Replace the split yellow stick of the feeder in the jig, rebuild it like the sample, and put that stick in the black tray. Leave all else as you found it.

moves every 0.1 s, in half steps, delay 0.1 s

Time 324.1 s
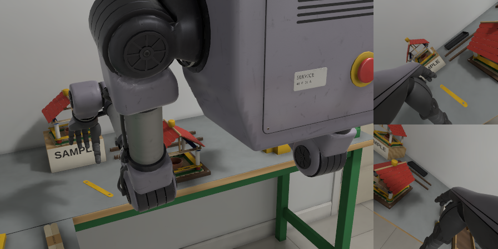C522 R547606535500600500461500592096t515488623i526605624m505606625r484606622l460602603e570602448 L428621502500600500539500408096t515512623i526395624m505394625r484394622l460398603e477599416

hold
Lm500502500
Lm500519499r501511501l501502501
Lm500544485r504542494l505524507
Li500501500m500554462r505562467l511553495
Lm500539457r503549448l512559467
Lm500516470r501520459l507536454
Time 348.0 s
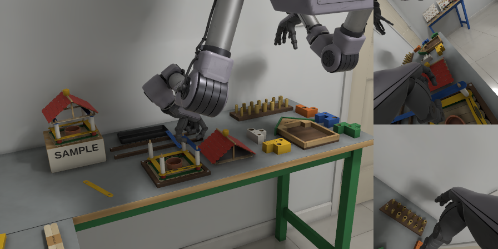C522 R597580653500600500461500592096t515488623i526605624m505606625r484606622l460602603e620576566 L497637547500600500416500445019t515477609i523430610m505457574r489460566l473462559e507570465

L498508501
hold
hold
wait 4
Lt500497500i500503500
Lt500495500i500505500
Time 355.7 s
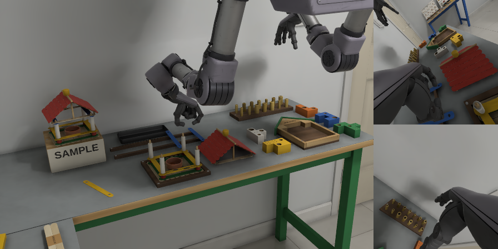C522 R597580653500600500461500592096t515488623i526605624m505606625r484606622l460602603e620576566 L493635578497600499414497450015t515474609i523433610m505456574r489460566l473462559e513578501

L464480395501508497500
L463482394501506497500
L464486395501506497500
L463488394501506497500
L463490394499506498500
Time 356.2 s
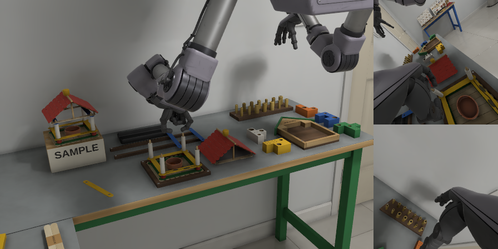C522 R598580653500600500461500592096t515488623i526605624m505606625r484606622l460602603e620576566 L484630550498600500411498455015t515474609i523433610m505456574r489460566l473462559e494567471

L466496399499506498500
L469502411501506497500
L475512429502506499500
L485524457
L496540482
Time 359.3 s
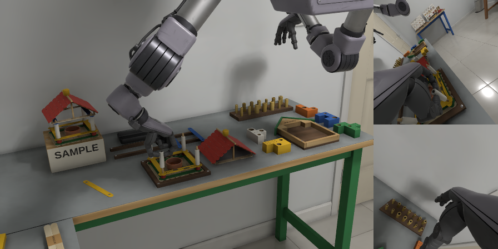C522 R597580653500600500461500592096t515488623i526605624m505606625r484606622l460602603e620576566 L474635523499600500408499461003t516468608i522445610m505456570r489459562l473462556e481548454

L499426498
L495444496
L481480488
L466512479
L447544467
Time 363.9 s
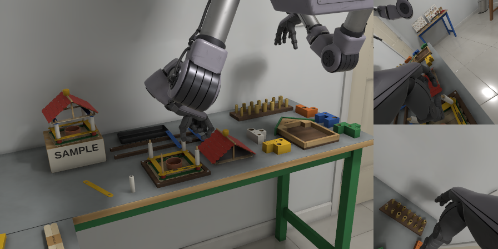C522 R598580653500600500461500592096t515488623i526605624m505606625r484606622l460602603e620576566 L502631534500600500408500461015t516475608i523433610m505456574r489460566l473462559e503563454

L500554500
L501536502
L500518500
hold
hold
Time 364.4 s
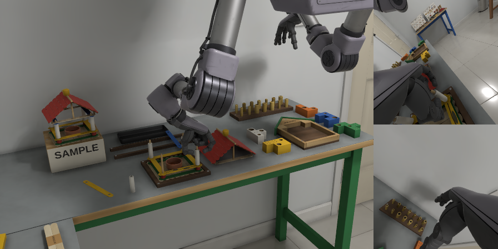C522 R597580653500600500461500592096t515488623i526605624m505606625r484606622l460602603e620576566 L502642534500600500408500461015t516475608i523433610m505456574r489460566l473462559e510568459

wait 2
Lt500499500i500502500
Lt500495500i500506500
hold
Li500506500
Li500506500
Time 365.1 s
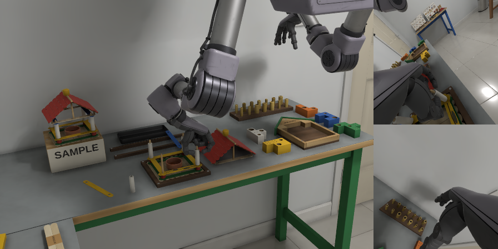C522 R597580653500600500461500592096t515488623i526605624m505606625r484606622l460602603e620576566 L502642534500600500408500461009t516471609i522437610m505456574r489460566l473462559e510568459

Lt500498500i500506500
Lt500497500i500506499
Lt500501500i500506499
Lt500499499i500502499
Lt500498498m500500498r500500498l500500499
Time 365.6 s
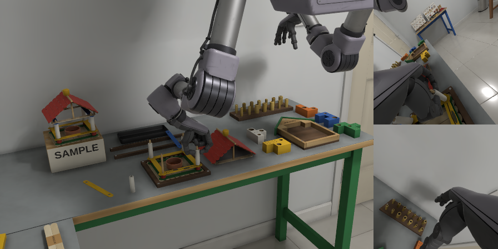C522 R597580653500600500461500592096t515488623i526605624m505606625r484606622l460602603e620576566 L502642534500600500408500461004t516469609i522445610m505456574r489460566l473462559e510568459

Lt500495499i500502499m500500497r500500497l500500498
Lm500500497
Lm500500498r500499498l500500498
hold
hold
L500480500
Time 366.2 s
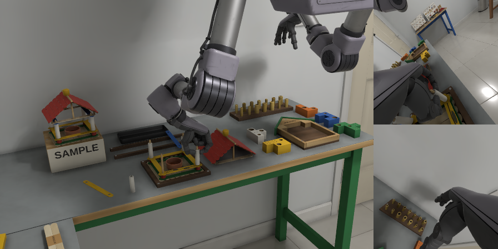C522 R597580653500600500461500592096t515488623i526605624m505606625r484606622l460602603e620576566 L502642534500600500408500461003t515468609i522445610m505456570r489459562l473462557e510568459

L498458501
L497438499
L499426498
L499426498
L496436498
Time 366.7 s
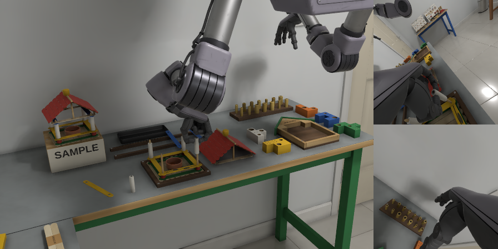C522 R598580653500600500461500592096t515488623i526605624m505606625r484606622l460602603e620576566 L502630534499600500408499461003t515468609i522445611m505456570r489459562l473462556e503562454

L477454493
L452474487
L425490478
L408500472
L401510472
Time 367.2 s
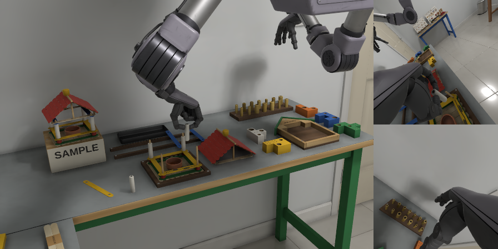C522 R598580653500600500461500592096t515488623i526605624m505606625r484606622l460602603e620576566 L492619531500600500408499461003t515468609i522445611m505456570r489459562l473462556e480543450

L401518472
L403526473
L403534473
L410546473
L419558475
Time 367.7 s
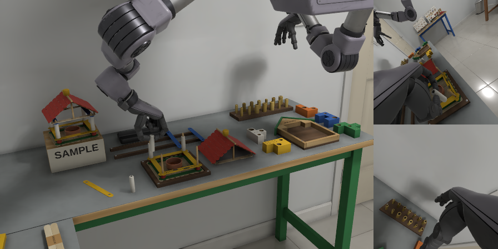C522 R597580653500600500461500592096t515488623i526605624m505606625r484606622l460602603e620576566 L465625524500600500408500461003t515468609i522445611m505456570r489459562l473462556e468532455

L433570478
L446580484t501498499i500504498m500500499r500500499l500499499
L468580489
L488568496
L496546498
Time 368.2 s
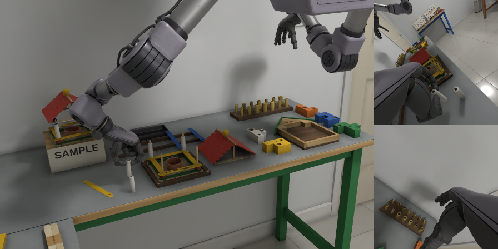C522 R597580653500600500461500592096t515488623i526605624m505606625r484606622l460602603e620576566 L448643518501600501408501460003t515468609i522445610m505456570r489459562l473462556e476552468

L500526500
L500510500
hold
hold
hold
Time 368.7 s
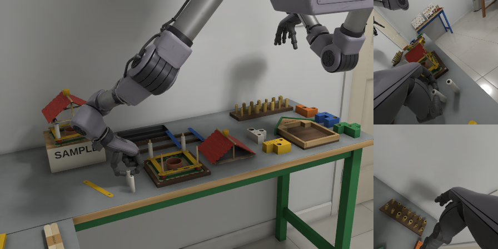C522 R597580653500600500461500592096t515488623i526605624m505606625r484606622l460602603e620576566 L448650518500600500408500461003t515469609i521446610m505456569r489459561l473461555e478557474

Lt501499500i500502499
Lt500499500i500501500
L500502500t500501500i500499500
hold
Lt500501500i500498500
Lt500502500
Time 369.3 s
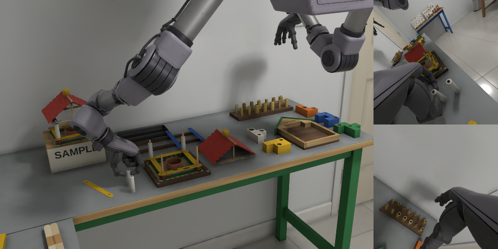C522 R597580653500600500461500592096t515488623i526605624m505606625r484606622l460602603e620576566 L448650518500600500408500461005t515470609i522445610m505456569r489459561l473461555e478557474

Lt500505500i500495500
Lt500507500i501490499m500500502r500501502l500501502
Li501490499m500500504r500501503l500501503
Lt500502500r500501504l500501503
Lt500499500i500498500l500500502
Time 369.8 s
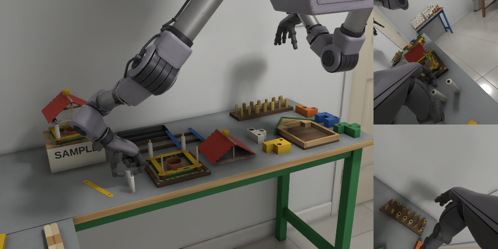C522 R597580653500600500461500592096t515488623i526605624m505606625r484606622l460602603e620576566 L448650518500600500408500461017t515477609i523434610m505456572r489460564l473462558e478557474

Lt500498500m500500501
L500488500t500498500
L500468500m500500501
L499452503
L501444506
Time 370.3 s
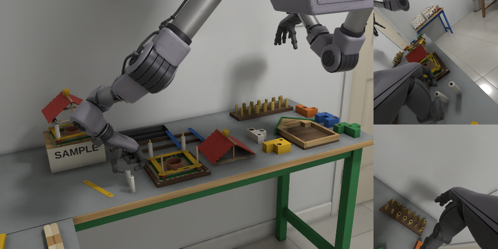C522 R597580653500600500461500592096t515488623i526605624m505606625r484606622l460602603e620576566 L448646518500600500408499461015t516475609i523433610m505456574r489460566l473462559e477555471

L512444528
L526450554
L537458578
L542466591
L543474593
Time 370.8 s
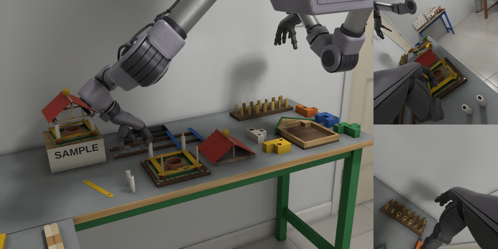C522 R597580653500600500461500592096t515488623i526605624m505606625r484606622l460602603e620576566 L454632532499600500408499461015t516475609i523433610m505456574r489460566l473462559e474550467

L541484590
L532500572
L521520546
L511538521
L504554507
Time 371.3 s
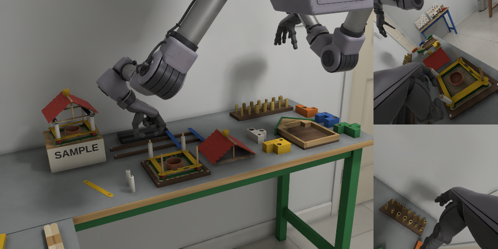C522 R597580653500600500461500592096t515488623i526605624m505606625r484606622l460602603e620576566 L462632550500600500408500461015t515475609i523433610m505456574r489460566l473462559e482562479

L501552502
L500536500
L499520498
hold
hold
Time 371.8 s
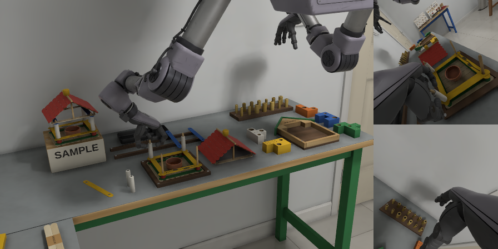C522 R597580653500600500461500592096t515488623i526605624m505606625r484606622l460602603e620576566 L463642550500600500408500461015t515475609i523433610m505456574r489460566l473462559e487567486

hold
L500500500t500497500i500504500
Lt500496500i500505500
Li500505500
Lt500497500i500505500
Li500505500
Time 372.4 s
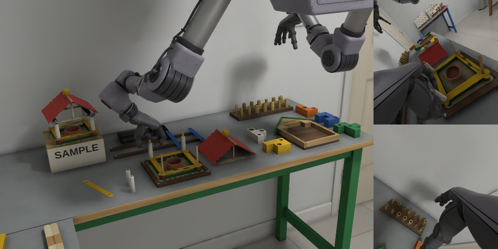C522 R597580653500600500461500592096t515488623i526605624m505606625r484606622l460602603e620576566 L463642550500600500408500461009t516471609i522438610m505456574r489460566l473462559e487567486

Lt500498500i500505500
Lt500497500i500505500
Lt500496500i500505500
Lt500500499i500501499
Lt500498498i500502498m500500498r500500499l500500499
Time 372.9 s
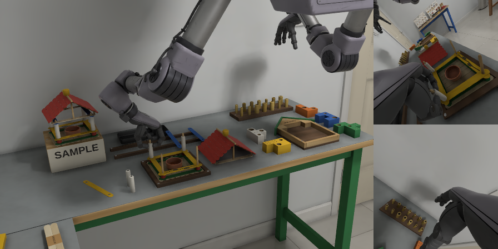C522 R597580653500600500461500592096t515488623i526605624m505606625r484606622l460602603e620576566 L463642550500600500408500461003t515469609i522444610m505456574r489460566l473462559e487567486

Lm500500497r500499498l500500498
Lt501496499i500503499m500500497r500500497
Lt501497499m500500497r500500497l500500498
Lr500500498
Lr500499499
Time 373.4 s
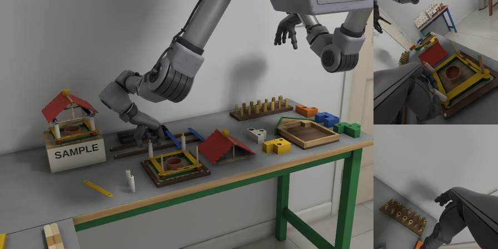C522 R597580653500600500461500592096t515488623i526605624m505606625r484606622l460602603e620576566 L463642550500600500408500461003t516468608i522445610m505456571r489460563l473462557e487567486

L500490500
L500474500
L498452501
L497434499
L499428498
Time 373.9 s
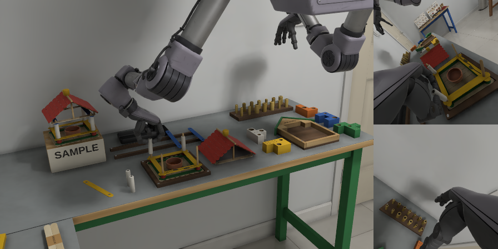C522 R598580653500600500461500592096t515488623i526605624m505606625r484606622l460602603e620576566 L463635551500600500408500461003t516468608i522445610m505456570r489459562l473462556e483563481

L502434499
L497452495
L485478483
L474508469
L463532455
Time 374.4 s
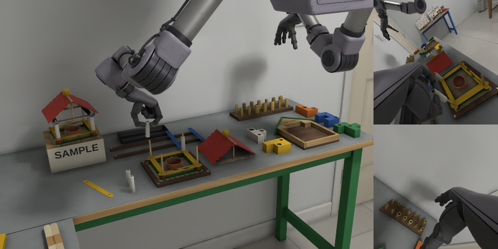C522 R597580653500600500461500592096t515488623i526605624m505606625r484606622l460602603e620576566 L461622549499600500408499461003t516468608i522445610m505456570r489459562l473462556e477556475

L456550445
L454558444
L455564446500502500500
L455570446
L464568454
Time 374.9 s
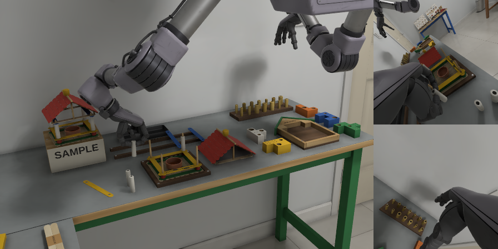C522 R597580653500600500461500592096t515488623i526605624m505606625r484606622l460602603e620576566 L450635535500600500408500461003t516468608i522445610m505456570r489459562l473462556e476555475

L474560469
L486546485
L497528495498500501500
L501514497
hold
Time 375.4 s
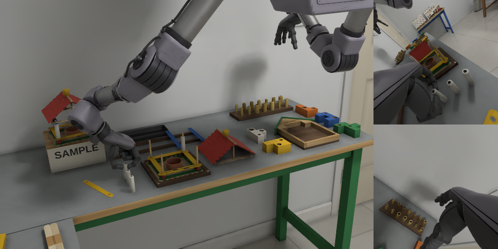C522 R597580653500600500461500592096t515488623i526605624m505606625r484606622l460602603e620576566 L444649528501600500408501461003t516468608i522445610m505456570r489459562l473462556e478560485

hold
hold
Lt500499500
Li500501500
Lt500501500i500499500
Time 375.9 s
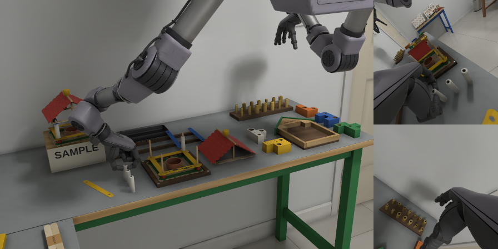C522 R597580653500600500461500592096t515488623i526605624m505606625r484606622l460602603e620576566 L444650527500600500408500461003t516468608i522445610m505456570r489459562l473462556e478560486

hold
Lt500501500i500499500
Lt500501500i500499500
Lt500503500i500497500
Lt500506500i501492499m500500501r500500501l500500501
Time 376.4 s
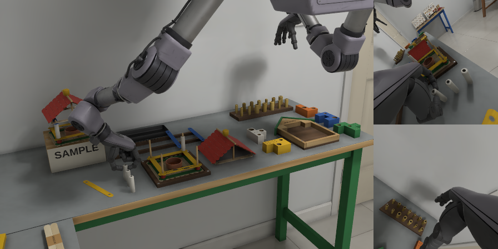C522 R597580653500600500461500592096t515488623i526605624m505606625r484606622l460602603e620576566 L444650527500600500408500461006t515470608i522442610m505456570r489459562l473462556e478560486

Lt500506501i501490500m500500503r500501503l500500502
Lt500503500i501493500m500500504r500501503l500500502
Lr500500503l500500502
Lt500499500
L498498501t500499500m500500501r500500501
L498480501
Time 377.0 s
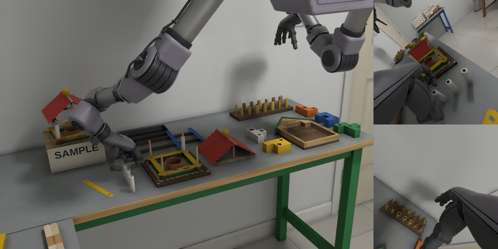C522 R597580653500600500461500592096t515488623i526605624m505606625r484606622l460602603e620576566 L444650527500600500408500461015t516475609i523433610m505456574r489460566l473462559e478560486

L498460501
L503448501
L511446507
L534454524
L557464543
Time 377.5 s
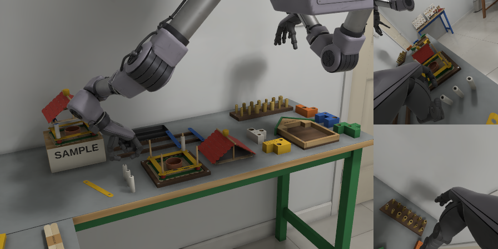C522 R597580653500600500461500592096t515488623i526605624m505606625r484606622l460602603e620576566 L445640528500600499408500461015t516474609i523433610m505456574r489460566l473462559e475555476

L577470556
L584472563
L587476564
L588480566
L590484566
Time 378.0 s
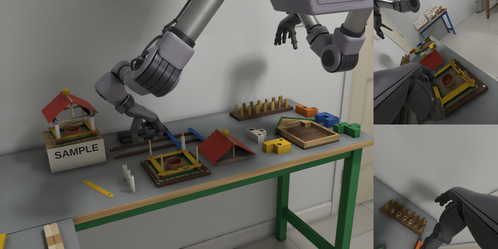C522 R597580653500600500461500592096t515488623i526605624m505606625r484606622l460602603e620576566 L464631543500600499408500461015t516474609i523433610m505456574r489460566l473462559e481559472

L589486568
L580492561
L569502551
L548518536
L526534519
